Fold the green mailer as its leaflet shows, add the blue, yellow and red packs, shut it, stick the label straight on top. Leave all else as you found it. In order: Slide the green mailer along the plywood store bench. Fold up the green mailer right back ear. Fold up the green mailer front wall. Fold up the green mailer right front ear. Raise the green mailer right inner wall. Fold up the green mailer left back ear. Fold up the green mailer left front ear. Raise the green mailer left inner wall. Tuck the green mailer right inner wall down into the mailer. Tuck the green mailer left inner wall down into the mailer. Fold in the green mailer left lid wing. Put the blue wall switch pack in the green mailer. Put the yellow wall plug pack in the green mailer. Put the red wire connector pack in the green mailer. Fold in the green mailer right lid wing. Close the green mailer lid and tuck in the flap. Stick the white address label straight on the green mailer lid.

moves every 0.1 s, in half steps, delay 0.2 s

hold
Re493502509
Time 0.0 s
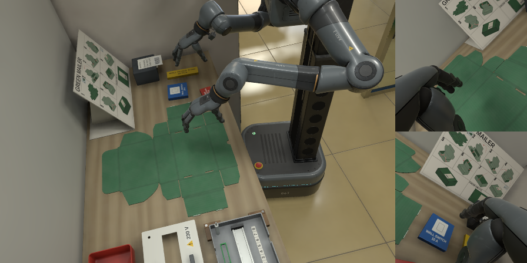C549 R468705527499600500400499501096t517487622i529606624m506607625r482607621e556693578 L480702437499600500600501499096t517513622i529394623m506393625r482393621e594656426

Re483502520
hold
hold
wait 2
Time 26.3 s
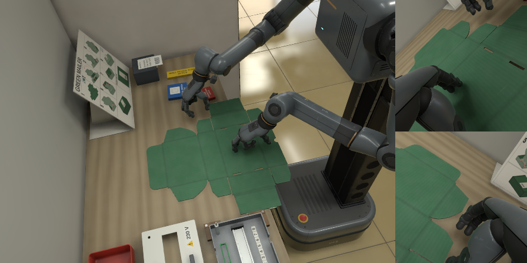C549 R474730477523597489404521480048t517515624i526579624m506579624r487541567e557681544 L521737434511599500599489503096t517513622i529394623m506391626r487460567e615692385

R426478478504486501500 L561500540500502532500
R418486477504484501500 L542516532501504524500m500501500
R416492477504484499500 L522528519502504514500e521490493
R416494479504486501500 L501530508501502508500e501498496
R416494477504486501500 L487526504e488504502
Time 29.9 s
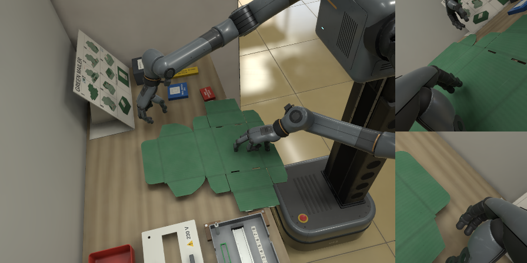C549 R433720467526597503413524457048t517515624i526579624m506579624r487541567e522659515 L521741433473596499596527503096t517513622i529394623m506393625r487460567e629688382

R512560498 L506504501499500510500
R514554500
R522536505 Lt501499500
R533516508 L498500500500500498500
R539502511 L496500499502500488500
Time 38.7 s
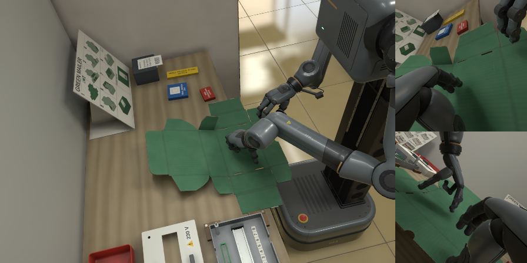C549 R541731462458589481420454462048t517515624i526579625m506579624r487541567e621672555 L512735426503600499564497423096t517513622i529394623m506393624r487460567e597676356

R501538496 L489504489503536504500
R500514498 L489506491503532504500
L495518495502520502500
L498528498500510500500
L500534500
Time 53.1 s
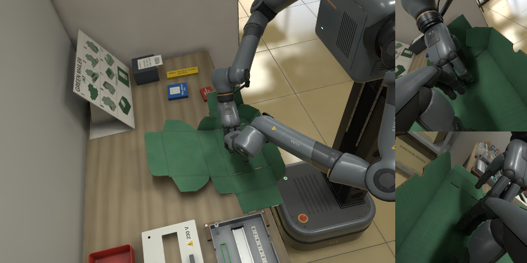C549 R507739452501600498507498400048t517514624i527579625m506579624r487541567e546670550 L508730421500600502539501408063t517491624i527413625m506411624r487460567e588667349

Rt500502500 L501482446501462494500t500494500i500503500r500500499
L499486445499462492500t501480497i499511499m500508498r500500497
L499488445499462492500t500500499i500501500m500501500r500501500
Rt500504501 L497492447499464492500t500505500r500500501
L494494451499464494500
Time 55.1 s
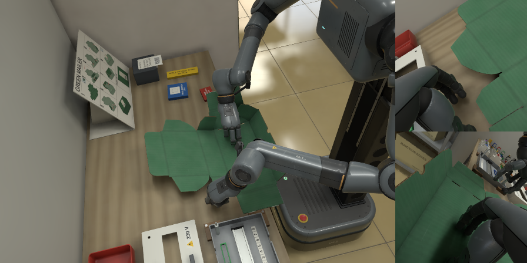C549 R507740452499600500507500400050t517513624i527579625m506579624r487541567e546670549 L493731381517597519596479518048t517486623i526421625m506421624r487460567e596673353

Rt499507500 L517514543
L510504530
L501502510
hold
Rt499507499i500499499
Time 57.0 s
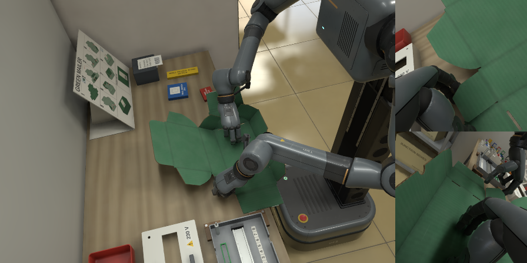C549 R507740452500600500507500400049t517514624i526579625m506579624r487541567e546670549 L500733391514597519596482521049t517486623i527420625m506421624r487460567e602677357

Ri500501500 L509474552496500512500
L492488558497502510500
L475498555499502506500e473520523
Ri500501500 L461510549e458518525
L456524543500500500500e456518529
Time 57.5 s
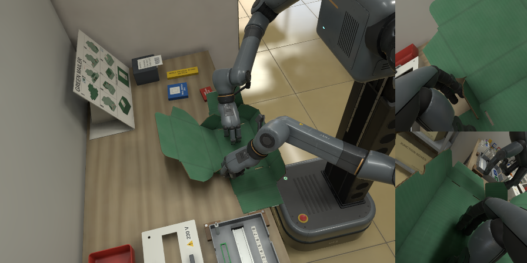C549 R507740452499600500507500400048t517514624i526578625m506579625r487541567e546670549 L506725401504599517597493521048t517486623i526421625m506421624r487460567e609680360

L455534533
L461540523
L468542516
L484520500i500499500
Rt500509499 L503478474
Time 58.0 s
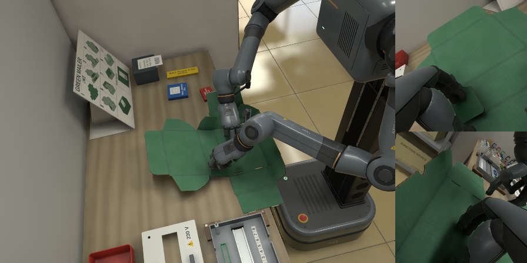C549 R507740452499600500507500400048t517514624i526579625m506579625r487541567e546670549 L495731413502599516598494521048t517486623i526422625m506421624r487460567e597684367

Rm500500499 L518448454
L527444445i500499500
L537456446500502500500
L550472454498504502500
L566492460493506505500
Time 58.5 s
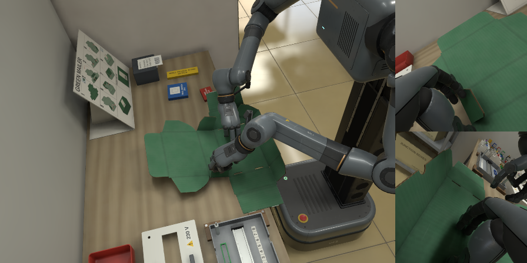C549 R507740452499600500507500400048t517515623i526579624m506579624r487541567e546670549 L497725406502599516598495521048t517486623i526422625m506421624r487460567e601681362

L576512461491508507500e591462468
Rm500500501 L582526460491510509500
Rt499508500 L584532463491512509500
L585532469491512509500
L586530477491510509500
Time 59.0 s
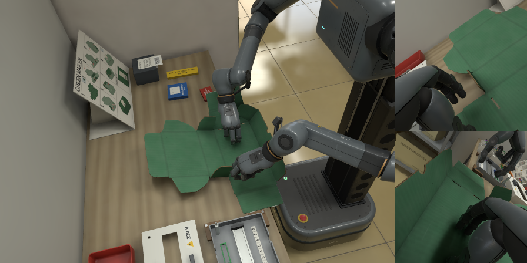C549 R507741452500600500507500400048t517515623i527579624m506579624r487541567e546670549 L516723395497599510599502515048t517486623i526421625m506421624r487460567e623672353

L589532485493508509500
L589532496495506507500
L590532504495506505500
L590532510493506505500
L574528524495506505500
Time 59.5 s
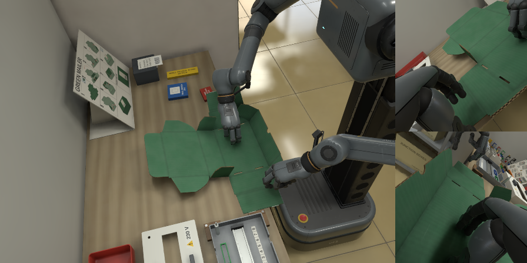C549 R507740452499600500507500400048t517515624i526579624m506579625r487541567e546670549 L541731389488599503599511505048t517486623i526421625m506421624r487460567e650660358

L543518540497504504500
L508508549
Rt500508499m500501500 L477496549e487530510
L455486534500500502500e471534492
L444478515501502506500
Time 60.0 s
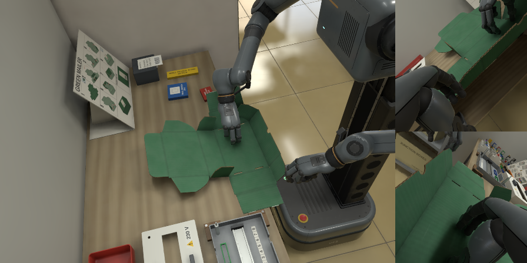C549 R507740452499600500507500400048t517515624i526579625m506579625r487541567e546670549 L557736397484599500599516500048t517486623i526421625m506421624r487460567e666657374

L440476508501502510500
L443478517500500512500
L451482534500500514500
Rt500507500 L465488550500500514500i500498500
L484494558500500514500
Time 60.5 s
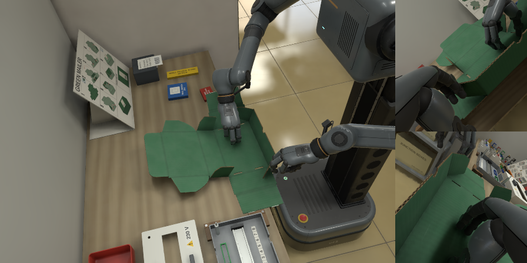C549 R507741452499600500507500400048t517515623i526579624m506579624r487541567e546670549 L544731403477597500597523500047t517486623i526423625m506421624r487460567e659666374

L504504561500500514500i500498500
L510508550501500510500i500497500
Rm500501501 L505508525
hold
Ri500500501
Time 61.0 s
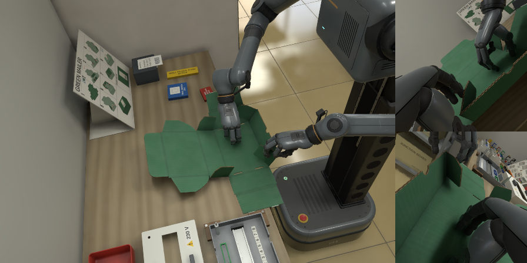C549 R507740452499600500507500400048t517515623i526579624m506579624r487541567e546670549 L541729418465594500594535501049t517486623i527421625m506421624r487460567e662671393

Li500501500
hold
Rt500508500
L496502499t500496500i500499500m500504500e497502492
L493502505500500500500t500490500i500499500m500509500
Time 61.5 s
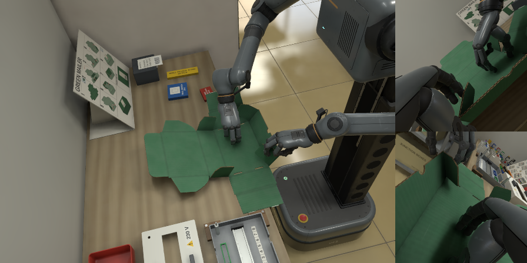C549 R507740452500600499507499400048t517514623i526578625m506579625r487541567e546670549 L541730418465594500594535501049t517486623i527420625m506421624r487460567e662671394

Ri500501499 L489504509500500502500t500488500m500512500
L489504511t500497500i500503500m500500499
L488504513t501489497i499509499m500502498r500500497
Rt500507500m500501500 L488504513500502500500t502478492i499516498m500507496
L489504511500502502500t503471489i499517497m500512495r500500497
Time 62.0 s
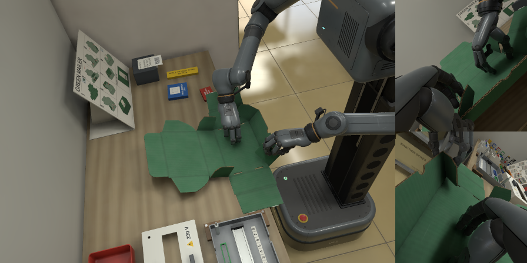C549 R507740452499600500507500400048t517515624i526579625m506579625r487541567e546670549 L540730420464593500593536501035t517476624i527419625m506431624r487460567e661672396

L489504511t502483494i499510498m500507498r500500497
L491502511t501494499i499509498m500506500r500500497
L493502509502500500500t500504503i500507499m500502502r500500497
Lt500501502m500502501r500500497
Rm500502500 Lt500500501i500503500m500500501
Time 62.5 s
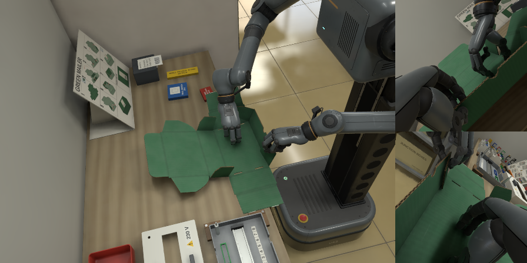C549 R507740452499600500507500400049t517514624i527580624m506579625r487541567e546670549 L538731423463593500593537500004t518457618i525434623m506439620r487459562e660674398

Lt500496500i500503501m500502501r500499497
Lt499498500i500501501m500501501
Lt499500501
L494502497
L493500489t500499500i500501500r500500501
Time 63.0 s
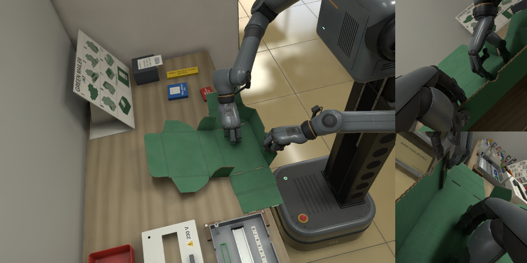C549 R507740452499600500507500400049t517515624i527580624m506580624r487541567e546670549 L538731424463593500593537500006t517462621i525437624m506441622r487459558e660674399

Rm500500501 L492498481498500498500t501500499i500499500m500499500
L493496479499500496500t501500499i500498500m500498500
Rm500499500 L494494471501500494500t500501499i500497500m500497500
L496492451501502490500t500502500i500498500m500496500
Rm500499500 L502498436500506486500t499508501i501493500m500491501r500501502
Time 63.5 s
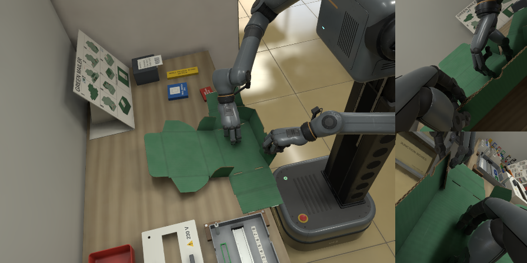C549 R507740452499600500507500400049t517515624i527580624m506580625r487541567e546671549 L537730421464593500593536500009t518464622i525436624m506441622r487458558e659674395

L502510436498518484500t499518502i501485500m500485502r500501505
Rt500506499 L501522446498528484500t499518501i501487500m500486501r500501506
L499526458498532484500i501494500m500490501r500500505
L498524467498528486500t500505500r500500503
L498514482499516492500r500500502
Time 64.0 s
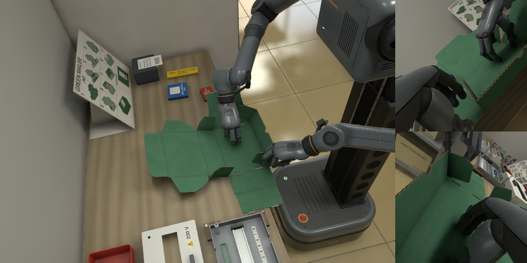C549 R507740452499600500507500400048t517515624i527580624m506579624r487541567e546671549 L538731407475597503596525488040t517480623i526421624m506426624r487460563e652668368

Ri500500501 Lm500499500
L498502500r500500501
L496502499500500500500
Ri500499500
Rt501507500
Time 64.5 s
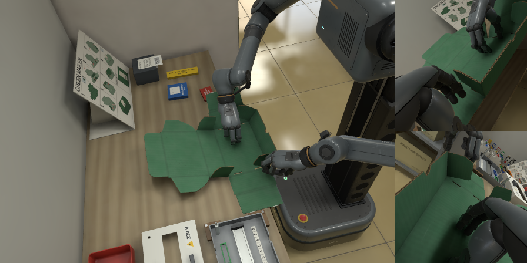C549 R507740452499600499507499400049t517514623i526579625m506579625r487541567e546671549 L539734402482598505595519475047t517485623i526421624m506421624r487460566e645662355

Le515512524
Rt501507501 Lt500501500e530526548
Rm500501500 Le535530559
L496500499e532530563
Rt500507500 Le527528568
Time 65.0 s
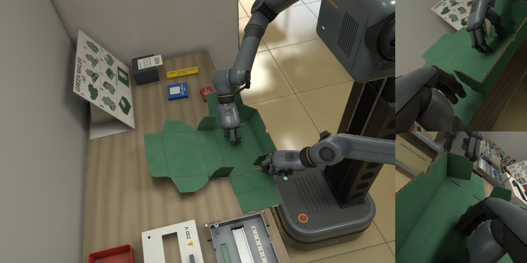C549 R507740452500600499507500400049t517514623i526579625m506579625r487541567e546670549 L539734402482598505595519475048t517485623i526421624m506421624r487460566e648665360

Le525528574
L496500501e522526580
Le517526583
Ri500501500 Le511524588
Le506522592
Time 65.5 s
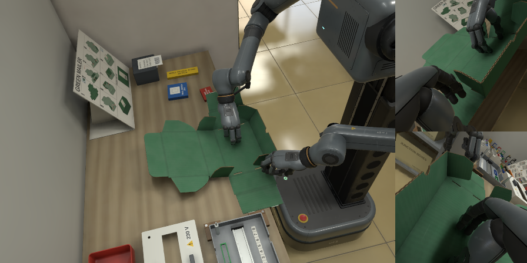C549 R507740452499600500507500400048t517515624i526579625m506579625r487541567e546670549 L539734402482598505595519475048t517486623i526421624m506421624r487460566e655672379

Le501518589
Le497510556
hold
Rt500506499 L496502497
hold
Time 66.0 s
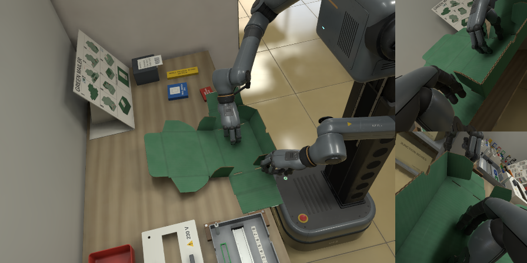C549 R507740452499600500507500400048t517515624i526579625m506580625r487541567e546670549 L539734403482598505595519475048t517486623i526421624m506421624r487460566e657677400

hold
L502504484502516502500
L508506471503532504500
Rm500499500 L509506461505538507500
L509506461505536507500e480446362
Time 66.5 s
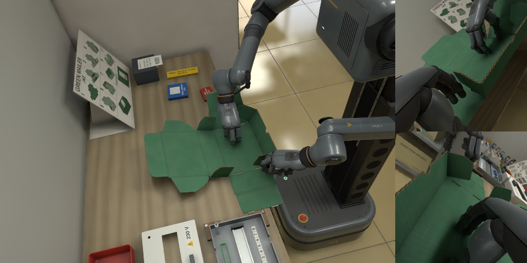C549 R507740452500600499507500400048t517515623i527580625m506580624r487541567e546670549 L539734402481598506594520471048t517486623i526421624m506421624r487460567e657676395

L509504463505536505500e468438371
L509504465505536505500e457432379
Rt500506501 L507506463505536505500e450438403
Rt500506501 L507508461507536505500e459466442
L507512461509536507500
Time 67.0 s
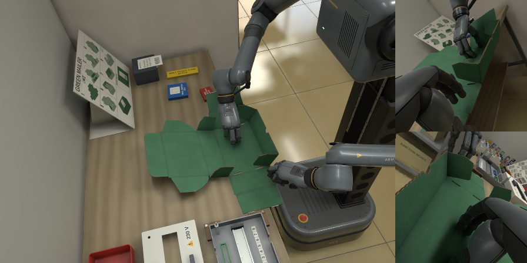C549 R507741452500600499507500400048t517515623i526579625m506578624r487541567e546671549 L542735392479596517577526441048t517486623i526421624m506421624r487460567e650661359

Rm500501500 L502516466513532510500
L495528473520520515500
L486540480526508519500
L474532497520500515500
Ri500499500 L462514511
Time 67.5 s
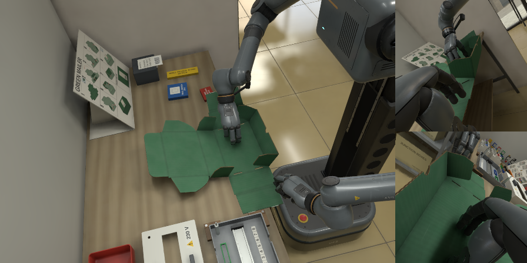C549 R507740452499600500507500400048t517515624i527579625m506579624r487541567e546671549 L544738383477592532554540426048t517486623i526421624m506421624r487460567e642662354

L460492515502500500500
L464472513
Rt500506499 L470444514496502497500
L477424519495504495500t500499500e501458464
L478420531491506493500
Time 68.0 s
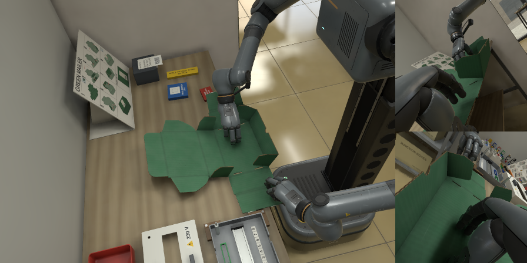C549 R507740452499600500507500400048t517514624i526579625m506579624r487541567e546671549 L536740385471586541551550430049t517486623i526421624m506421624r487460567e637670357

L474424545487508492500t499497500
L471432555487510492500
Rt500507500 L470438563487512490500t499496500
L471448571485512490500t499496500
L472458577485510490500
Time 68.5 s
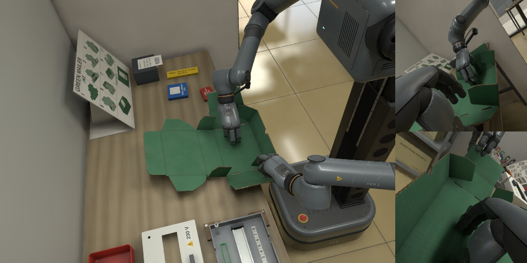C549 R507740452499600500507500400049t517514623i526579625m506579624r487541567e546670549 L530719395478592534549540422050t517487623i526421624m506421624r487460567e633659346

L471472583485510492500
L472484587485510492500
L476498590487510492500
L480506576489508494500
L492498511498502500500t501498500
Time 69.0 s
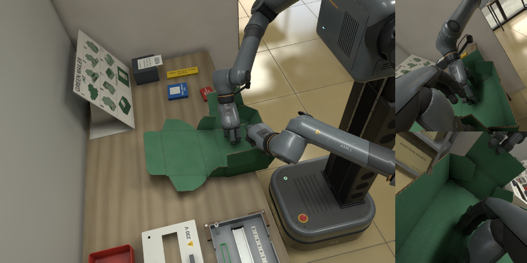C549 R507740452499600500507500400049t517514623i526579625m506579624r487541567e546670549 L524709416490597521543524413048t516485624i526421624m506421624r487460567e614660342

L506488442510494503500
L512486405513490506500
L507484402513492506500e564448476
L488476422506496503500
Rt500507500 L465470445498500500500t500501500
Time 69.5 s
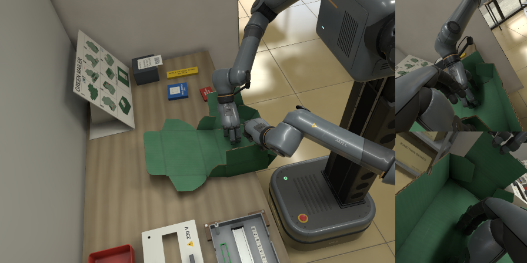C549 R507740452499600500507500400048t517515623i527579625m506579624r487541567e546670549 L523707414489597522544524413047t517484624i526421624m506421624r487460567e615657340

L435488475487508494500
L411514499477514487500
L400526511472518486500t500501500
L406526512471516488500
L440516508481510493500
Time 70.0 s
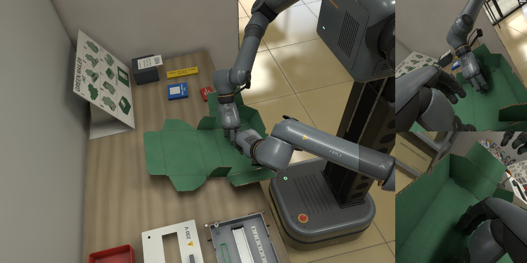C549 R507740452499600500507500400048t516515623i526579625m506579624r487541567e546670549 L512704402492598516541518411047t517485624i526421624m506421624r487460567e605655339

hold
hold
hold
Rt501505500
hold
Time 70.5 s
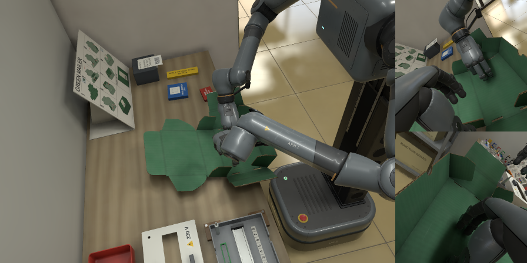C549 R507740452499600500507500400048t516515623i526579625m506579624r487541567e546670549 L500707403499600503534503406048t517485624i526421624m506421624r487460567e587658343

L494504499
hold
hold
hold
L482510498506506487500t500495500i500505500m500505500
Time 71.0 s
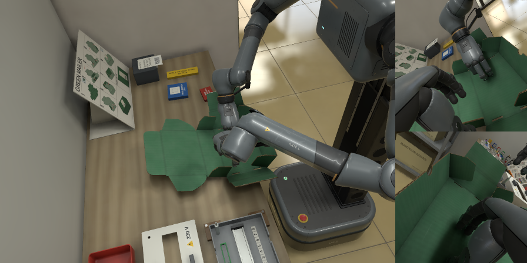C549 R507740452499600500507500400048t517515624i526579625m506579624r487541567e546670549 L500707403499600503534503406048t517485624i526421624m506421624r487460567e587658343

L470520496511514475500
L462524497514518472500t500495500m500505500
L464524497512516473500t500496500i500504500m500505500
L466522498512516473500t500499500i500501500m500501500
L468524498512516473500t501492499i500504500m500504499r500500499
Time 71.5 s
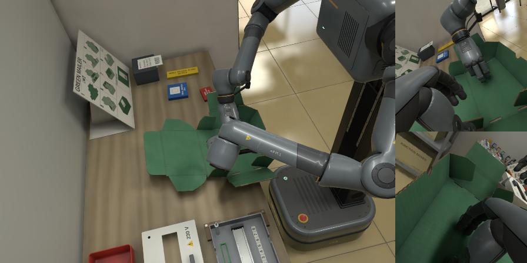C549 R507740452499600500507500400048t517514623i526579625m506579624r487541567e546670549 L496710403513599509527505404039t517481624i526426624m506426624r487460567e577659348

L470530500512516473500t500499500i500501500m500501500r500500501
L476536501509514477500t500493499i500504500m500504500r500500499
Rt501505500 L494540503504508484500t501483496i499509498m500509498r500500497
Rt501505501 L508542503501504494500t500501500i500501500m500499500r500500501
Rt501505501i500500499 L516544502i500497501m500497501r500500501
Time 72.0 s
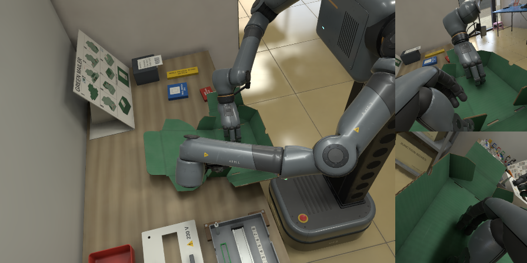C549 R507740452499600500507500400048t517515623i526579625m506579624r487541567e546670549 L490716403536592516515511402030t517476623i526429624m506430624r487460567e556658364

L516542504r500500502
Ri500501500 L508526503
Ri500500501 L498510502
Rt501505500
hold
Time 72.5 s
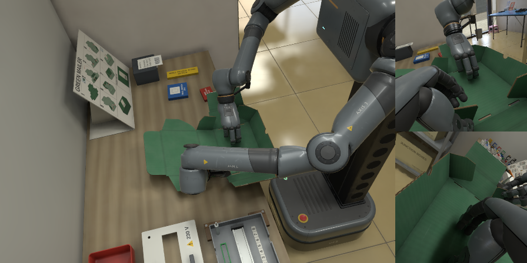C549 R507740452499600500507500400048t517515624i526579624m506579624r487541567e546670549 L493727404541590516513512402030t517476623i526429625m506430625r487460567e556662367

hold
hold
Rt501504499 L498502500
hold
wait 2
L498502498t500495501i499506500m500505500
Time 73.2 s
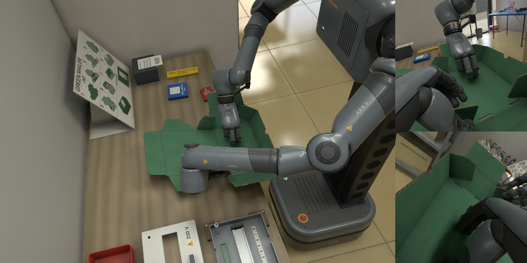C549 R507740452499600500507500400048t517514624i526579625m506579624r487541567e546670549 L493727405540590516513512401030t517476623i526429625m506430625r487460567e557662367

hold
Lt500495500i499507500m500505500
Rt501505500i500501499 L498500500t500494500i499507500m500505500
Lt500494500i499507500m500505500
L498502500500500502500t500495500i499507500m500505500
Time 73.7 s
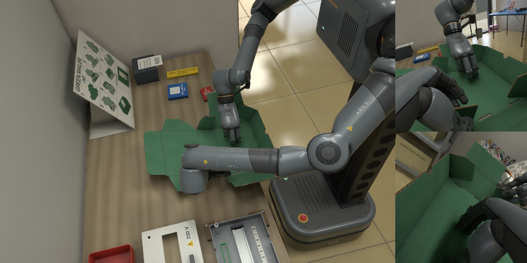C549 R507740452499600499507499400049t517514623i526579625m506579624r487541567e546670549 L493727404540590516513512402021t517472624i525435625m506435625r487460567e557662367

Lt500495500i499507500m500506500
Rt500505501i500500501 Lt500494500i499507500m500506500
Lt500494500i500505499m500506500
Rm500499501 L500502502500498502500t500494500m500506500
Ri500499500m500499500 L507502505492496513500t501487495i499509497m500505497r500500499
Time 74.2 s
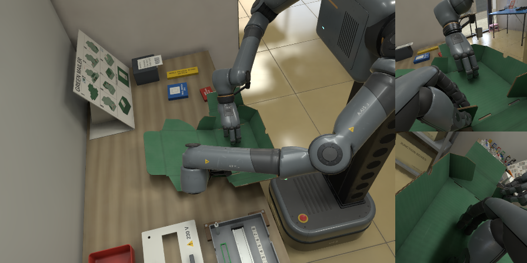C549 R507741452499600500507500400049t517514623i527580624m506580624r487541567e546670549 L493726404539591516513511401003t517464624i524445626m506443625r487460567e557662366

L515500508487494524500t503474487i499516493m500510493r500500497
L521500511484494528500t505464480i498522490m500515490
L521500513484494528500t506465481r500500497e559500453
L519500513484492528500i498522490r500500497
L519502513484492530500r500500497
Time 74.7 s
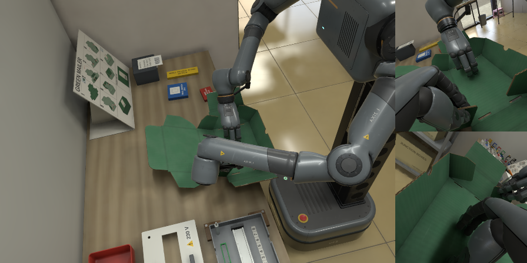C549 R507740452499600500507500400048t517515624i526579625m506579624r487541567e546670549 L496727406525597509515505401000t516461623i524448625m506447624r487460564e568664358

L519504513486492530500r500500497
L519506513486492530500
L520508515486490530500r500499497
L520510515486488528500
L520512515488486529500
